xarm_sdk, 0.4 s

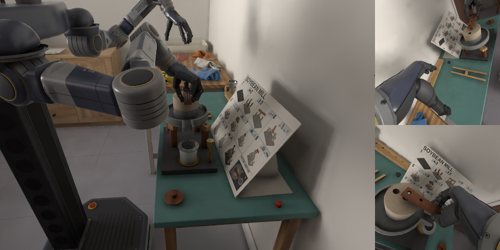R 464 -13 989, 4 4 -100, 100 1 4, 20, tips 15 29 124, 24 64 126, 6 64 125, -10 43 56, -22 42 51. L 442 448 1099, 0 0 -100, -75 66 0, 96, tips 15 17 120, 21 -108 123, 4 -111 123, -13 -111 120, -28 -108 100. Base. Camera 414 -720 1301, 6 86 -51, 100 -7 -1
right.set_servo_cartesian([463.6, -13.2, 988.9, 177.4, -2.3, 90.7])
right.set_gripper_position(180)
right.move_thumb(14.8, 28.7, 124.1)
right.move_index(23.9, 64.0, 125.5)
right.move_middle(5.9, 64.1, 124.7)
right.move_ring(-10.3, 42.8, 55.7)
right.move_little(-22.0, 41.6, 50.7)
left.set_servo_cartesian([441.7, 447.6, 1099.2, -180.0, -0.1, -131.5])
left.set_gripper_position(850)
left.move_thumb(15.3, 16.6, 120.3)
left.move_index(20.8, -107.8, 123.3)
left.move_middle(3.8, -111.1, 123.3)
left.move_ring(-12.7, -110.8, 119.6)
left.move_little(-28.1, -108.3, 99.5)
base.move(0.0, 0.0, 0.0)

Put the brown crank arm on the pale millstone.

right.set_servo_cartesian([463.6, -12.9, 984.5, 177.5, -2.3, 90.7])
right.set_gripper_position(50)
right.move_thumb(17.0, 52.4, 115.2)
right.move_index(22.0, 51.0, 121.3)
right.move_middle(5.2, 53.3, 119.8)
right.move_ring(-10.7, 42.3, 56.0)
right.move_little(-21.6, 41.6, 50.7)
left.set_servo_cartesian([441.6, 447.7, 1099.2, -180.0, -0.1, -131.6])
left.move_thumb(15.3, 16.7, 120.2)
left.move_index(20.9, -110.9, 121.1)
left.move_middle(3.8, -110.8, 123.5)
left.move_ring(-12.7, -110.6, 119.5)
left.move_little(-28.1, -108.6, 100.0)
base.move(0.0, 0.2, 0.0)
